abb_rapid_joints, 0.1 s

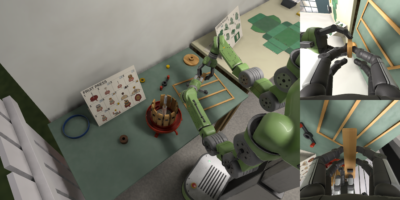R joints 28 -1 73 25 148 138 -88, 499 -323 149, -1 40 -92, -98 -19 -7, 25, tips 19 -20 146, 18 21 146, -18 20 146, -18 -21 146. L joints -31 -2 40 57 72 -62 -50, 501 -252 174, 20 -89 -40, -3 40 -91, 6, tips 19 10 146, 18 -12 146, -18 -14 147, -18 19 146. Torso joints 778. Base. Camera 201 627 1220, 36 -43 -83, -77 -63 0
T_ROB_R: MoveAbsJ [28.1,-0.9,73.3,24.8,148.5,138.3,-88.1], vmax, fine, tool0;
T_ROB_R: g_MoveTo 24.9;
T_ROB_R: Set_thumb [18.8,-20.3,146.2];
T_ROB_R: Set_index [18.4,20.7,146.2];
T_ROB_R: Set_middle [-18.4,20.3,146.0];
T_ROB_R: Set_ring [-18.4,-20.6,145.9];
T_ROB_L: MoveAbsJ [-31.3,-2.5,40.3,57.1,72.3,-62.3,-50.3], vmax, fine, tool0;
T_ROB_L: g_MoveTo 6.1;
T_ROB_L: Set_thumb [18.9,9.9,146.2];
T_ROB_L: Set_index [18.4,-12.1,146.3];
T_ROB_L: Set_middle [-18.4,-14.0,146.9];
T_ROB_L: Set_ring [-18.4,18.6,146.0];
Set_torso [777.6];
Set_base [0.0,0.0,0.0];

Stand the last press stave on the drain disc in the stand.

T_ROB_R: MoveAbsJ [28.1,-1.2,73.5,24.9,148.4,138.3,-88.2], vmax, fine, tool0;
T_ROB_R: g_MoveTo 25.4;
T_ROB_R: Set_thumb [18.8,-21.4,146.2];
T_ROB_R: Set_index [18.4,21.8,146.2];
T_ROB_R: Set_middle [-18.4,21.4,146.1];
T_ROB_R: Set_ring [-18.4,-21.7,146.0];
T_ROB_L: MoveAbsJ [-31.2,-2.6,40.4,57.3,72.4,-62.4,-50.2], vmax, fine, tool0;
T_ROB_L: g_MoveTo 0.0;
T_ROB_L: Set_thumb [18.8,-8.0,136.8];
T_ROB_L: Set_index [18.4,13.8,133.3];
T_ROB_L: Set_middle [-18.4,-14.4,147.0];
T_ROB_L: Set_ring [-18.4,18.9,146.0];
